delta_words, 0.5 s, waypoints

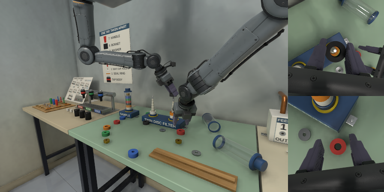R 173 269 660, -3 85 53, 100 0 5, 52. L 160 137 765, 51 85 12, 22 0 -97, 39. Base. Camera 1130, -1 19 98, 100 4 0

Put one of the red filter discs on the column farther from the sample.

R down 27 near 1 L right 1 down 34 tipaway 0 close 10 B500500500
